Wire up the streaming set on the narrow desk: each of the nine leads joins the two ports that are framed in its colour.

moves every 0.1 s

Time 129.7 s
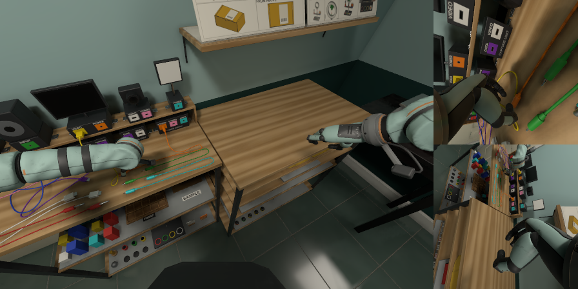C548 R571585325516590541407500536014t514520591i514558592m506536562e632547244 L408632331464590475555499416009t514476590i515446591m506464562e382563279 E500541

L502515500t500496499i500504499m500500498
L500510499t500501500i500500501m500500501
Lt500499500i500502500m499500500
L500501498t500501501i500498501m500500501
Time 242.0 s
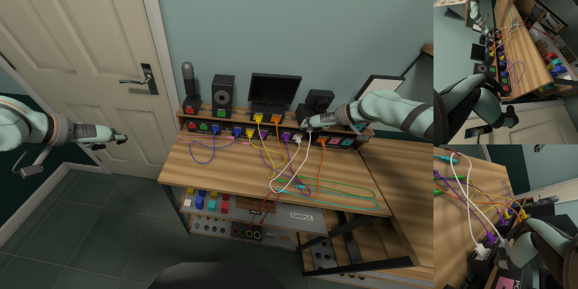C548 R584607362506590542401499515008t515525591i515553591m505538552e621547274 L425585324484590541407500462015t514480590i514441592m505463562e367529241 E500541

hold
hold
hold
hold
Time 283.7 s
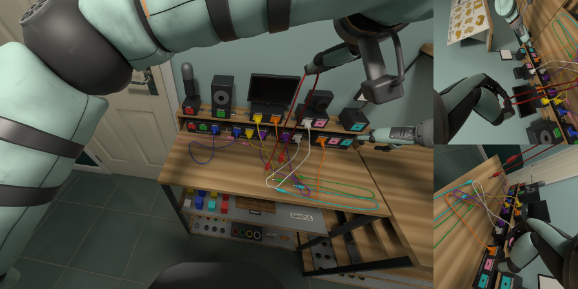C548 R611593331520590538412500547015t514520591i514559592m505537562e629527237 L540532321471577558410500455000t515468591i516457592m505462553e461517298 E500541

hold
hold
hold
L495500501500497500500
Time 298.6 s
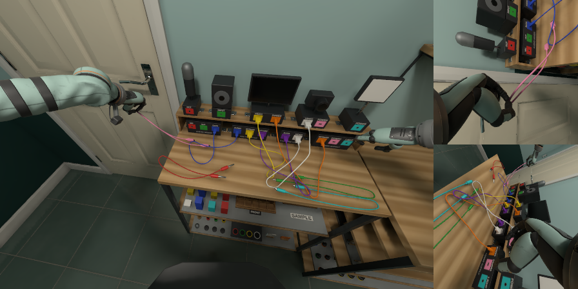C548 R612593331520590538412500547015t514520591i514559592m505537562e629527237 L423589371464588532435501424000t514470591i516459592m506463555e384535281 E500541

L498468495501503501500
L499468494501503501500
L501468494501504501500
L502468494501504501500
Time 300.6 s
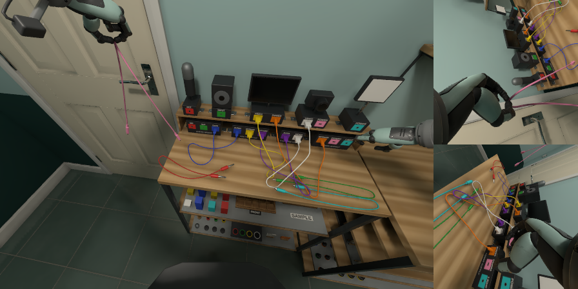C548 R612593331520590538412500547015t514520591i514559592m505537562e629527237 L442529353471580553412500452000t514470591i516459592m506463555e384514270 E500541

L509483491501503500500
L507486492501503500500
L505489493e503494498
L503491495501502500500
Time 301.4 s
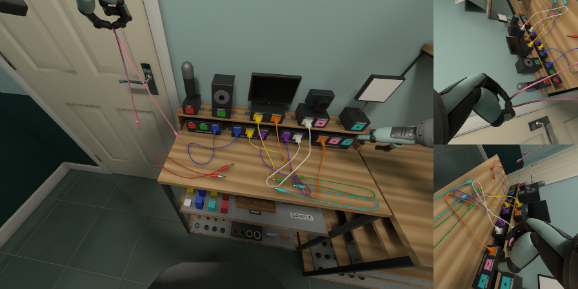C548 R612592331520590538412500547015t514520591i514559592m505537562e629527237 L446523350473579556410501456000t514470591i516459592m506463555e386510269 E500541

L499499499
hold
hold
hold
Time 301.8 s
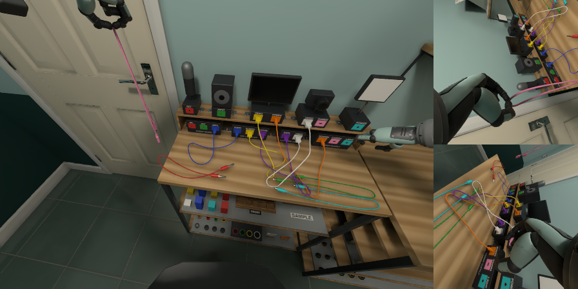C548 R612592331520590538412500547015t514520591i514559592m505537562e629527237 L446523350473579556410501456000t514470591i516459592m506463555e386510269 E500541

hold
hold
hold
hold
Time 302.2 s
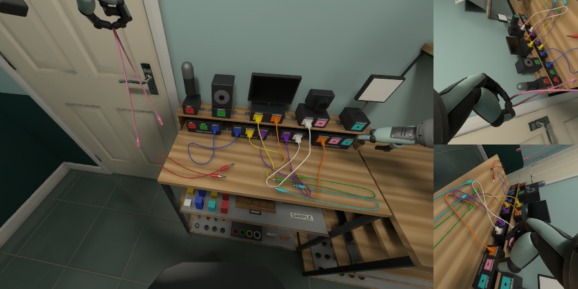C548 R612592331520590538412500547015t514520591i514559592m505537562e629527237 L446523350473579556410501456000t514470591i516459592m506463555e386510269 E500541

hold
hold
L503498496500501500500
L508498493500502500500
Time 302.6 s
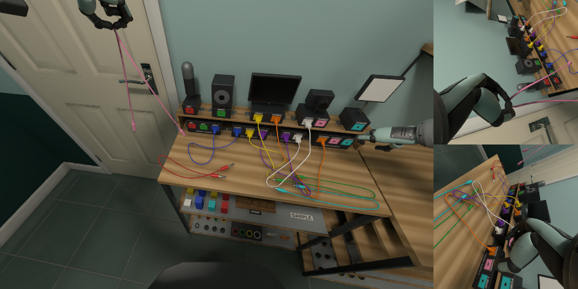C548 R612592331520590538412500547015t514520591i514559592m505537562e629527237 L447523349474579556410500457000t514470591i516459592m506463555e386510269 E500541

L512498491500503500500
L516497489500504500500
L519497487501506500500
L522498486501507500500
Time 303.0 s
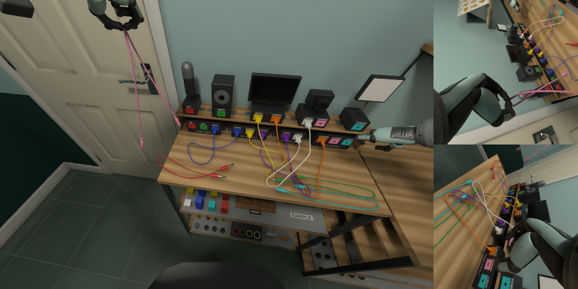C548 R612592331520590538412500547015t514520591i514559592m505537562e629527237 L453522346477578558408501462000t514470591i516459592m506463555e387509270 E500541

L523498485500507500500
L524497484500507500500
L524497484500507500500
L524497484501507500500
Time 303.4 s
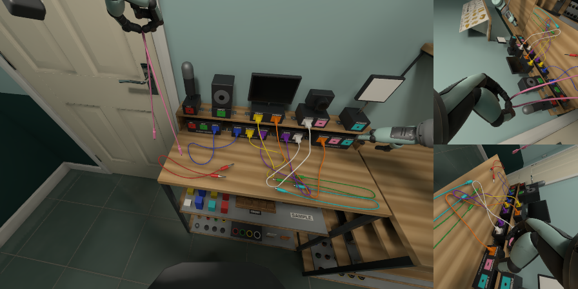C548 R612592331520590538412500547015t514520591i514559592m505537562e629527237 L466522339483578560404500473000t514470591i516459592m506463555e390508272 E500541

L523497484501507500500
L522497485500507500500
L519497487500506500500
L517498488501505500500e507494503
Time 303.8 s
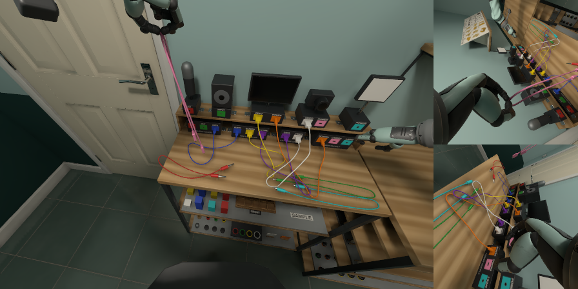C548 R612592331520590538412500547015t514520591i514559592m505537562e629527237 L476521333489577562402500482000t514470591i516459592m506463555e393506275 E500541

L515498490501505499500
L512497491500504499500
L509498492500503500500
L506498494500502500500
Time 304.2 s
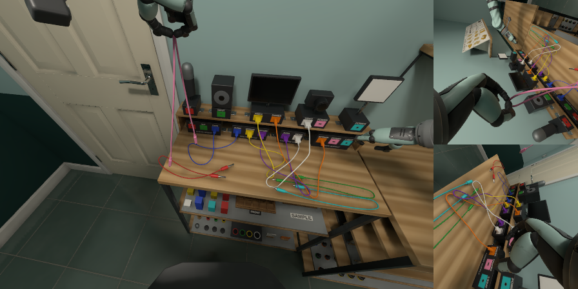C548 R612593331520590538412500547015t514520591i514559592m505537562e629527237 L481521330492577563401500488000t514470591i516459592m506463555e395504276 E500541

hold
L500499498
hold
hold
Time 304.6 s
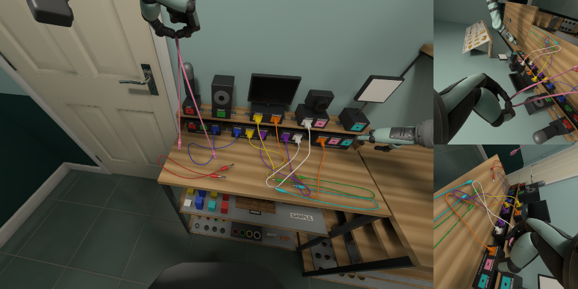C548 R612593331520590538412500547015t514520591i514559592m505537562e629527237 L482521330493577563401500488000t514470591i516459592m506463555e396504276 E500541

hold
hold
hold
B500497497
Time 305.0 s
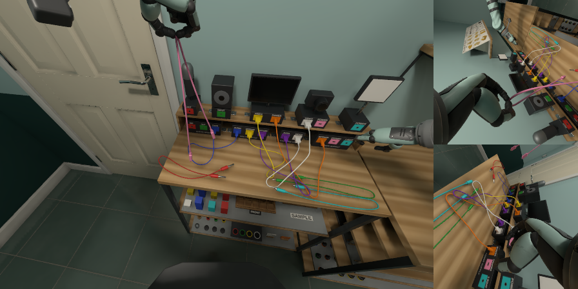C548 R612593331520590538412500547015t514520591i514559592m505537562e629527237 L482521330493577563401500488000t514470591i516459592m506463555e396504276 E500541

B501489488
B503478476
B503467465
B504457455
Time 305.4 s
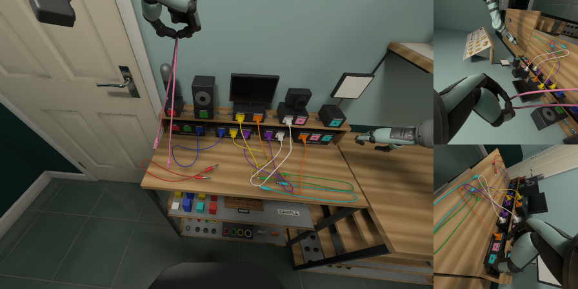C548 R613592331521590538412500547015t514520591i514559592m505537562e629527239 L483521330493577563401501488000t514470591i516459592m506463555e395504274 E500541

B504448446
B504442439
B504438434
B504435431
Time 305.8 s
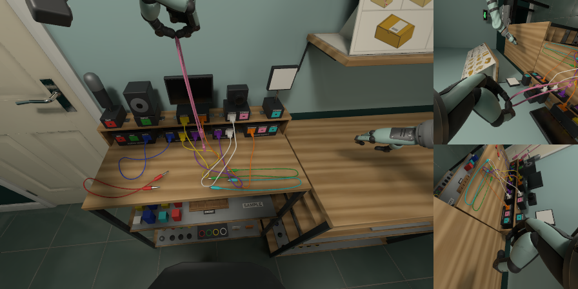C548 R612593330520590538412500547015t514520591i514559592m505537562e625527239 L482521329493577563401500488000t514470591i516459592m506463555e391504272 E500541

B503435431
B503436433
B504439436
B504445441
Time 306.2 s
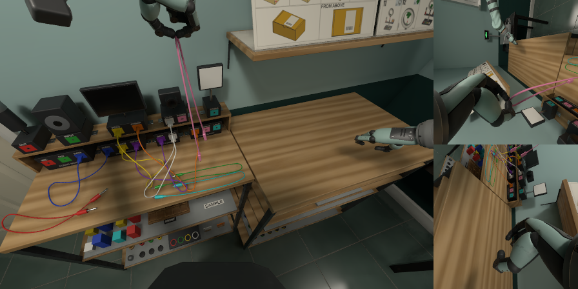C548 R611593331520590538412499547015t514520591i514559592m505537562e624527239 L482521329492577563401500488000t514470591i516459592m506463555e390504273 E500541

B503453449
L494498498 B503461458
B503471469
B502482481
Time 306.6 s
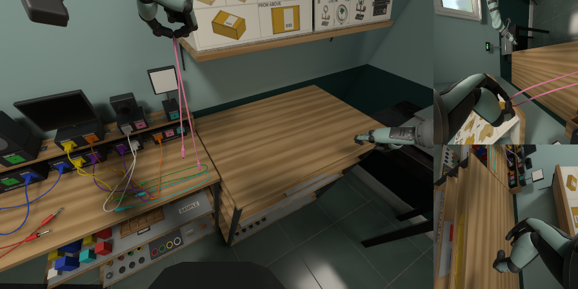C548 R610593331520590538412499547015t514520591i514559592m505537562e627527237 L481521330492577563401500488000t514470591i516459592m506463555e393504275 E500541

B501493492
hold
hold
hold
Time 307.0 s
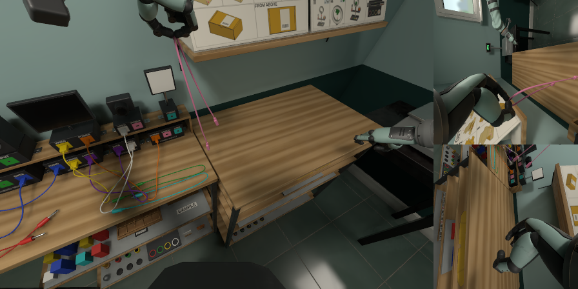C548 R611592331520590538412500547015t514520591i514559592m505537562e629527237 L481521330493577563401501488000t514470591i516459592m506463555e395505276 E500541

hold
hold
hold
hold
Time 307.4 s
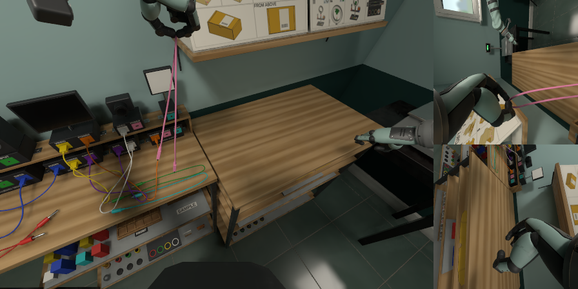C548 R611593331520590538412500547015t514520591i514559592m505537562e629527237 L482521330492577563401500488000t514470591i516459592m506463555e395504276 E500541

hold
hold
hold
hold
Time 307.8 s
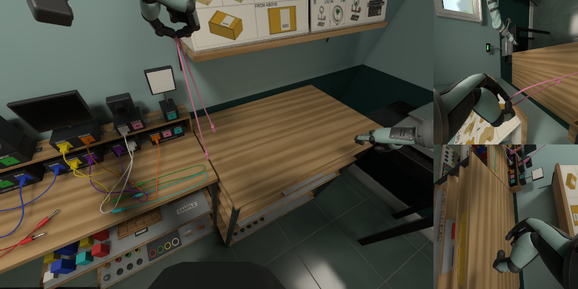C548 R612593331520590538412500547015t514520591i514559592m505537562e629527237 L482521330493577563401500488000t514470591i516459592m506463555e396504276 E500541

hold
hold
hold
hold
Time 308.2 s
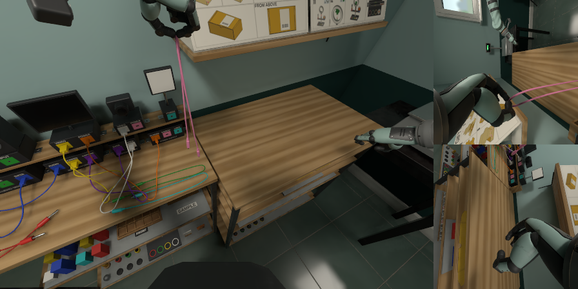C548 R612593331520590538412500547015t514520591i514559592m505537562e629527237 L482521330493577563401500488000t514470591i516459592m506463555e396504276 E500541

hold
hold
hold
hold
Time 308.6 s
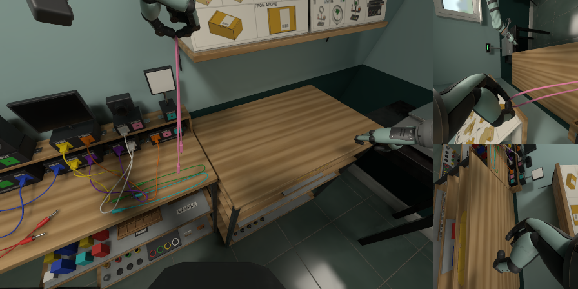C548 R612593331520590538412500547015t514520591i514559592m505537562e629527237 L482521330493577563401500488000t514470591i516459592m506463555e396504276 E500541

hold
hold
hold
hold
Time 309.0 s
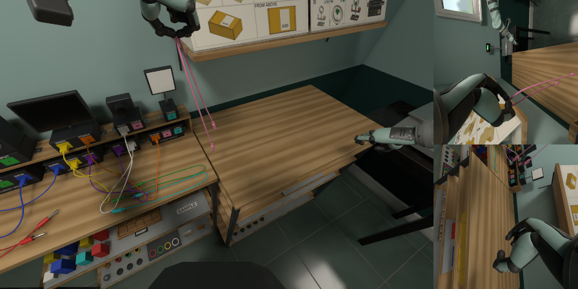C548 R612593331520590538412500547015t514520591i514559592m505537562e629527237 L482521330493577563401500488000t514470591i516459592m506463555e396504276 E500541

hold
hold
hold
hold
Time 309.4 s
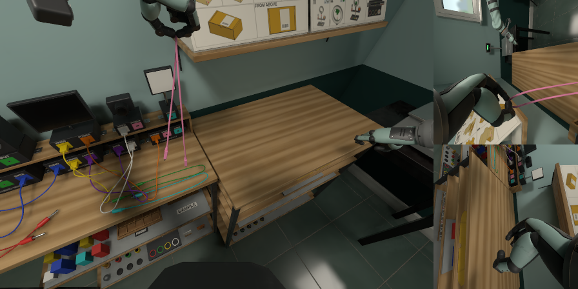C548 R612593331520590538412500547015t514520591i514559592m505537562e629527237 L482521330493577563401500488000t514470591i516459592m506463555e396504276 E500541

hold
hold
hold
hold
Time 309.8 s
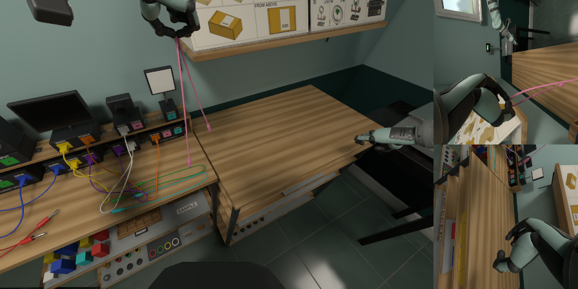C548 R612593331520590538412500547015t514520591i514559592m505537562e629527237 L482521330493577563401500488000t514470591i516459592m506463555e396504276 E500541

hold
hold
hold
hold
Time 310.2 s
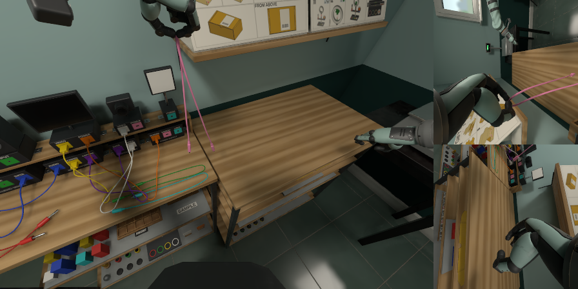C548 R612593331520590538412500547015t514520591i514559592m505537562e629527237 L482521330493577563401500488000t514470591i516459592m506463555e396504276 E500541

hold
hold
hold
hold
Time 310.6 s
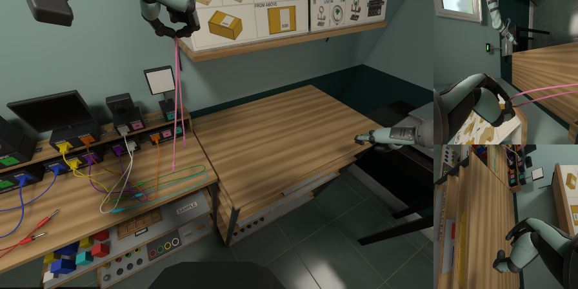C548 R612593331520590538412500547015t514520591i514559592m505537562e629527237 L482521330493577563401500488000t514470591i516459592m506463555e396504276 E500541

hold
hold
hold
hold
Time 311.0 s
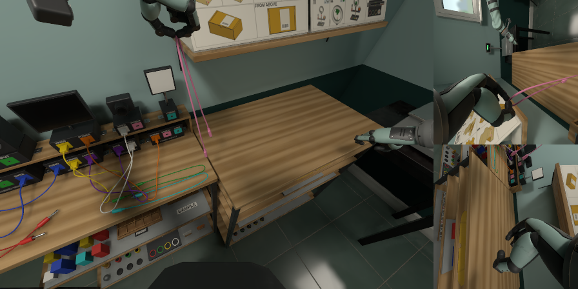C548 R612593331520590538412500547015t514520591i514559592m505537562e629527237 L482521330493577563401500488000t514470591i516459592m506463555e396504276 E500541

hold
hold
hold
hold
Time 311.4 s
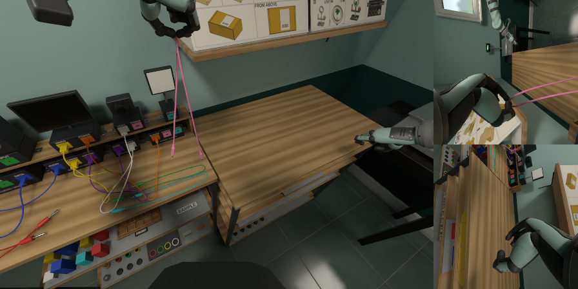C548 R612593331520590538412500547015t514520591i514559592m505537562e629527237 L482521330493577563401500488000t514470591i516459592m506463555e396504276 E500541

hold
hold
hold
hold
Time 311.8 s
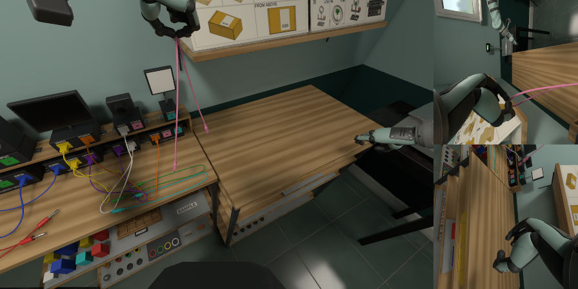C548 R612593331520590538412500547015t514520591i514559592m505537562e629527237 L482521330493577563401500488000t514470591i516459592m506463555e396504276 E500541

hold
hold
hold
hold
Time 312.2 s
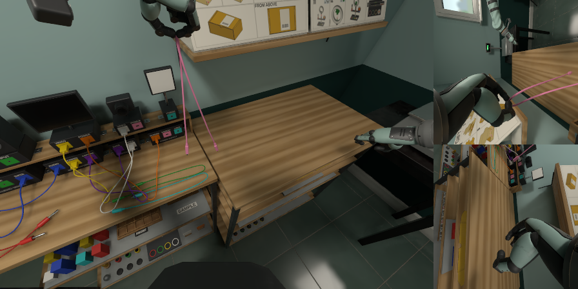C548 R612593331520590538412500547015t514520591i514559592m505537562e629527237 L482521330493577563401500488000t514470591i516459592m506463555e396504276 E500541

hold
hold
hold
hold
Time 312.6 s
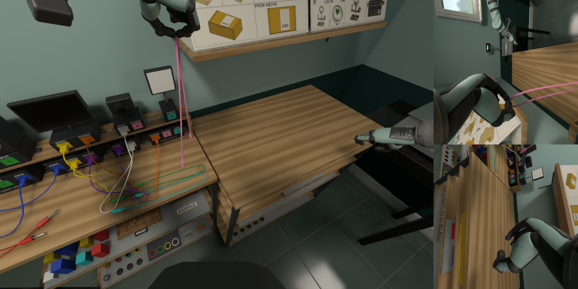C548 R612593331520590538412500547015t514520591i514559592m505537562e629527237 L482521330493577563401500488000t514470591i516459592m506463555e396504276 E500541

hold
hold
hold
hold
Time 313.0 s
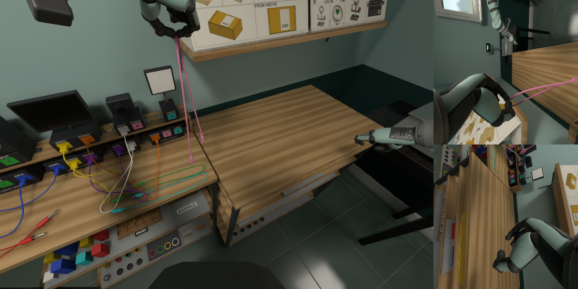C548 R612593331520590538412500547015t514520591i514559592m505537562e629527237 L482521330493577563401500488000t514470591i516459592m506463555e396504276 E500541

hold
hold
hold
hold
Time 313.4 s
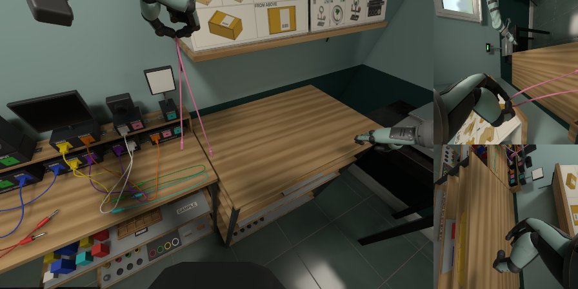C548 R612593331520590538412500547015t514520591i514559592m505537562e629527237 L482521330493577563401500488000t514470591i516459592m506463555e396504276 E500541

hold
L500499499
L502500501
L506501505500499500500
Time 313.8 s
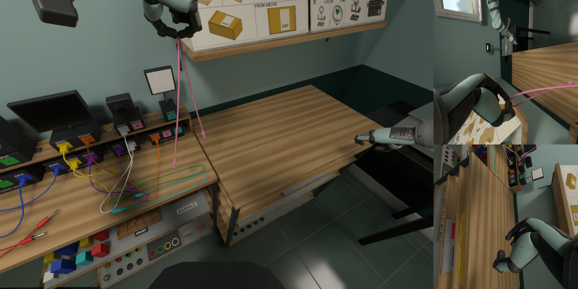C548 R612593331520590538412500547015t514520591i514559592m505537562e629527237 L483521331492577563401500488000t514470591i516459592m506463555e396504277 E500541

L509502508
L512503510500498500500
L515503513
L518504514501498500500
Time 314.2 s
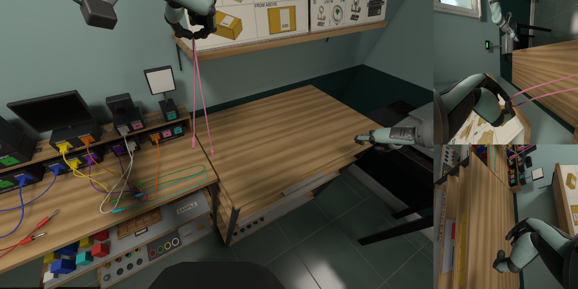C548 R612593331520590538412500547015t514520591i514559592m505537562e629527237 L489523336491577563401500485000t514470591i516459592m506463555e402504281 E500541

L520506517501497500500
L523506520501497500500t501494497i501505497
L525507522501497499500t501493497i501506496m500499499
L527508522501497499500t501492496
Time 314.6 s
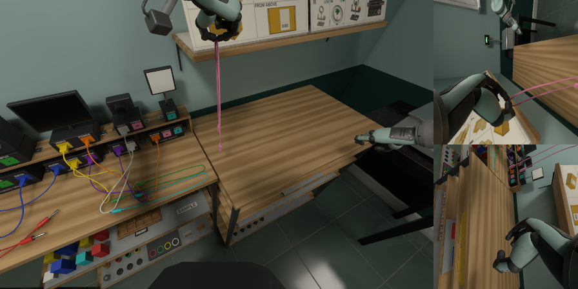C548 R612593331520590538412500547015t514520591i514559592m505537562e629527237 L500527346488577562402500481000t515470591i517459592m506463554e413504288 E500541

L527509523501497500500t501491496i501507495
L526510523501497500500t501491495i501508494m500500499
L525512522
L523515521
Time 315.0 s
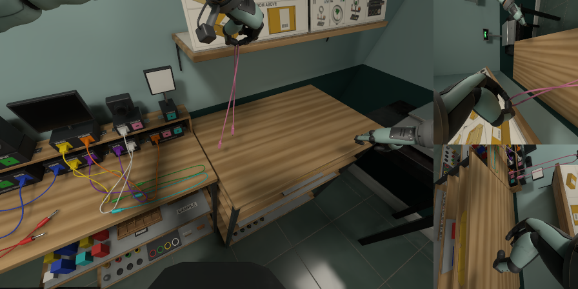C548 R611593331520590538412500547015t514520591i514559592m505537562e629527237 L512533356485577562403500477000t514470591i516459591m506462553e427507295 E500541

L522519520500502499500
L520522519500504500500e524517511
L519524518501504500500
L517525518501504499500
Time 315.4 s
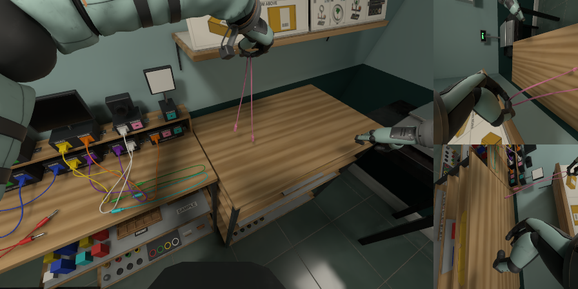C548 R611592331520590538412500547015t514520591i514559592m505537562e629527236 L521543365488577563402499482000t514470591i516459591m506462553e438514300 E500541

L514527518501504499500
L509529518
L500530517500496499500
L493531515499490499500
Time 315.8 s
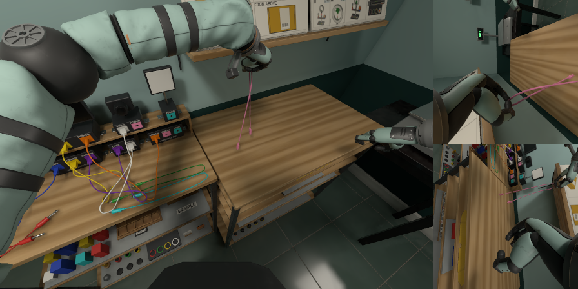C548 R611592331520590538412500547015t514520591i514559592m505537562e629527236 L524556373487577562402500480000t514470591i516459591m506462553e444523303 E500541

L486530512498488499500t501492496i501507495
L481529508498488499500t501495497i501505497
L477528503498488499500t501495498i501504498e493504502
L474527500498488499500m500500501e489502501
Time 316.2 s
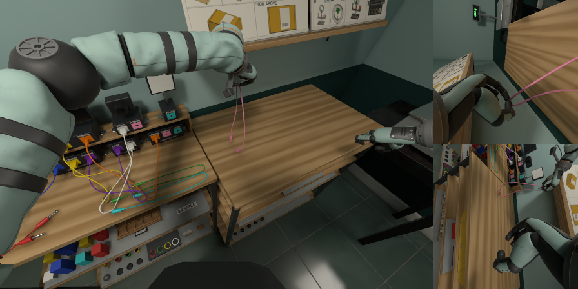C548 R611592330520590538412500547015t514520591i514559592m505537562e629526236 L515570377478580556407501462000t515470591i517459592m506462553e442527304 E500541

L473525496498488499500i500505497e486504501
L472523492497489499500t500493497i500506496
L472522490497489499500t501493496
L471523490497489498500t501492496i501507495m500500499
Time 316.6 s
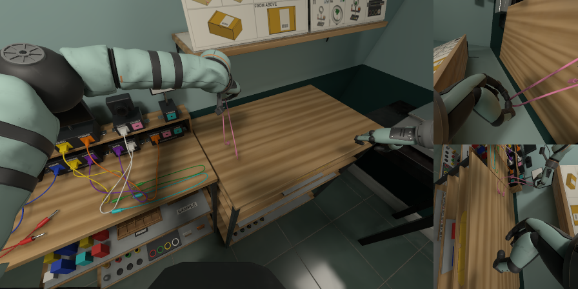C548 R611593331520590538412500547015t514520591i514559592m505537562e629527237 L503581374470582549415501447000t515470591i517459592m506462554e434529305 E500541

L471522490497489498500t501491495i501508494
L471523490497489499500
L472523490497489498500t501492496i501507495
L473522489498488498500t501495497i501505497
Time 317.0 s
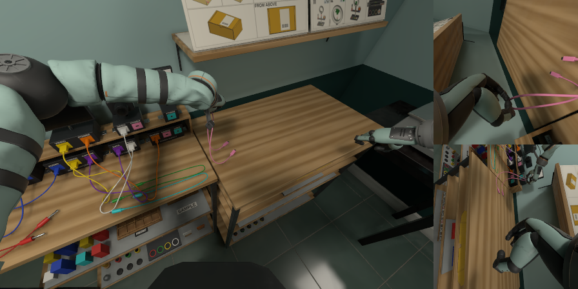C548 R611593331520590538412500547015t514520591i514559592m505537562e629527237 L491592370466585540425501433000t514470591i517459591m506462553e426532304 E500541

L473523488498488498500t501495498i501504498
L473523488498488498500m500500501
L473524488498488498500
L473524489498488498500i500504497e488509498
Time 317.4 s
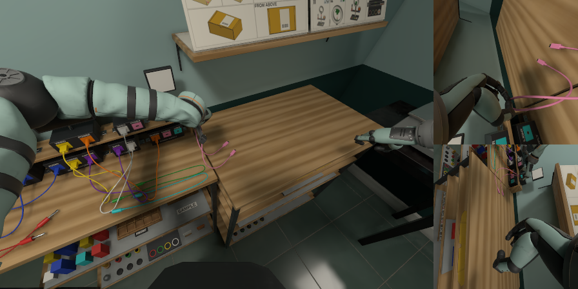C548 R611593331520590538412500547015t514520591i514559592m505537562e629527237 L479603364462587531439501421000t515470591i517459592m506462554e419536304 E500541

L474523489498488498500m500500501e489509498
L473524488498488498500e489511498
L473524488498488498500
L474524488498489498500
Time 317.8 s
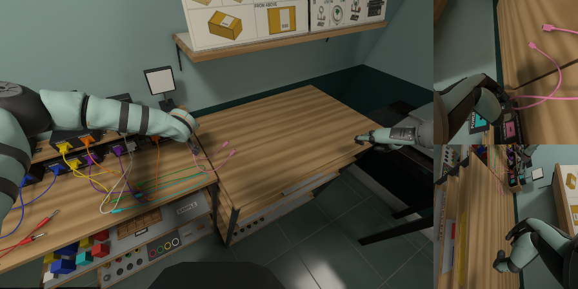C548 R611593331520590538412500547015t514520591i514559592m505537562e629527237 L468615359460589521454500411000t514470591i516458592m506462554e414541302 E500541

L475524488499491499500
L476523490500492499500
L479521491500494500500
L481520491500496500500
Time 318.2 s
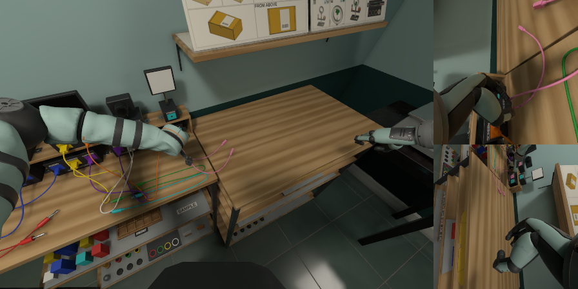C548 R612593331520590538412500547015t514520591i514559592m505537562e629527237 L459624356459590516463500407000t514470591i516458592m506462554e409547301 E500541

L482518491500496500500
L485515493500497500500
L491509496e500503500
Le502499501
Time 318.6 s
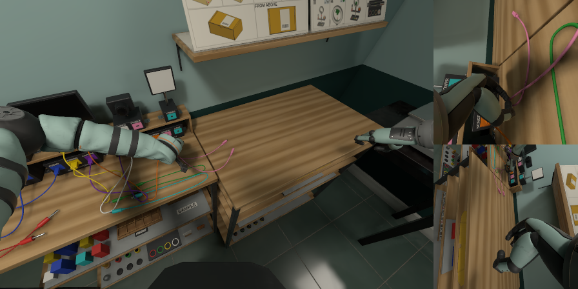C548 R612593331520590538412500547015t514520591i514559592m505537562e629527237 L453631353459590515467500406000t514470591i516458592m506462554e406550299 E500541

hold
hold
L495504496500499500500
L490509494
